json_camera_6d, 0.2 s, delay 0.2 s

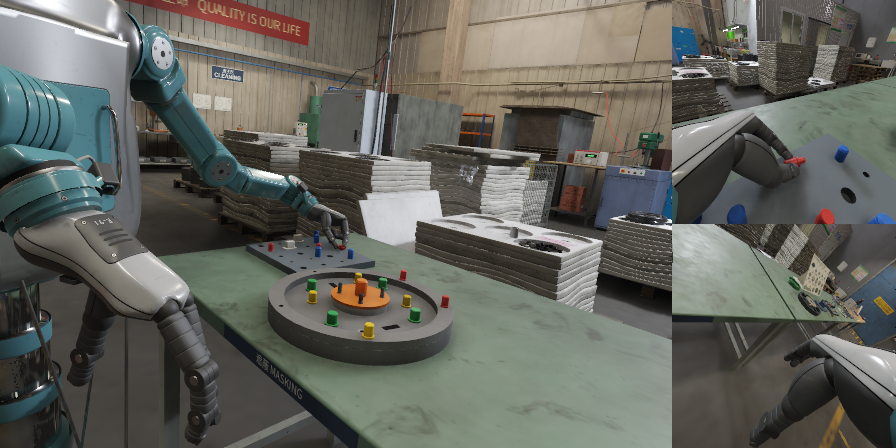R -148 126 323, -9 97 21, 94 15 -31, 96, tips 15 -12 123, 21 106 124, 4 106 125. L 12 58 1202, 23 85 -47, -91 1 -42, 1, tips 16 -34 124, 16 -56 125, 7 -44 68. Base. Camera 342, 9 -97 -21
{"right": {"position": [-0.148, 0.126, 0.323], "rotation": [0.335, -0.173, 0.926, 0.938, 0.153, -0.311], "gripper": 0.096, "thumb": [0.015, -0.012, 0.123], "index": [0.021, 0.106, 0.124], "middle": [0.004, 0.106, 0.125]}, "left": {"position": [0.012, 0.058, 1.202], "rotation": [0.355, -0.527, -0.772, -0.907, 0.008, -0.422], "gripper": 0.001, "thumb": [0.016, -0.034, 0.124], "index": [0.016, -0.056, 0.125], "middle": [0.007, -0.044, 0.068]}, "base": [0.000, 0.000, 0.000]}

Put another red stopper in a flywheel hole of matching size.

{"right": {"position": [-0.148, 0.126, 0.323], "rotation": [0.335, -0.172, 0.926, 0.938, 0.153, -0.311], "gripper": 0.096, "thumb": [0.015, -0.012, 0.123], "index": [0.021, 0.106, 0.124], "middle": [0.004, 0.106, 0.125]}, "left": {"position": [0.014, 0.040, 1.198], "rotation": [0.355, -0.526, -0.772, -0.906, 0.008, -0.423], "gripper": 0.000, "thumb": [0.017, -0.040, 0.123], "index": [0.017, -0.050, 0.124], "middle": [0.007, -0.044, 0.064]}, "base": [0.000, 0.000, 0.000]}
